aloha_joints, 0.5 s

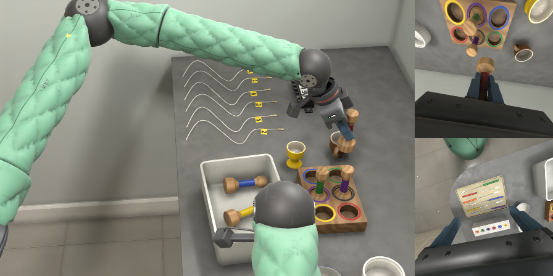R joints 110 21 -85 105 -69 96 -94, 635 93 299, 0 0 -100, 0 100 0, 110. L joints -40 118 34 91 104 -51 15, 870 604 201, 50 -4 -86, 8 100 0, 17. Torso joints 520. Camera 528 -444 1131, 1 74 -67, 100 -2 -1
[-0.699, 2.060, 0.591, 1.580, 1.810, -0.883, 0.255, 0.15, 1.914, 0.370, -1.488, 1.841, -1.211, 1.677, -1.638, 1.00, 0.520]

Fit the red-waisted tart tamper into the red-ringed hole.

[-0.665, 2.215, 0.536, 1.694, 1.661, -0.886, 0.795, 0.00, 1.915, 0.368, -1.488, 1.840, -1.211, 1.677, -1.638, 1.00, 0.519]
